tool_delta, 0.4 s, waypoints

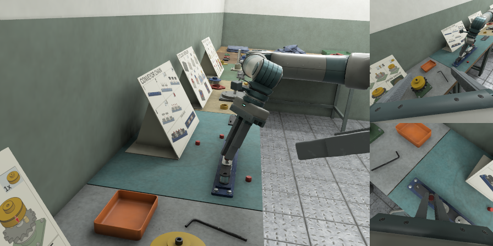R 150 406 921, -36 92 -13, -33 0 94, 17. L 224 183 470, -67 44 60, 71 12 69, 128. Base. Camera 488, 2 32 95, 100 -6 0

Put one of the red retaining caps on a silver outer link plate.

R496500510500500500493 B500500500
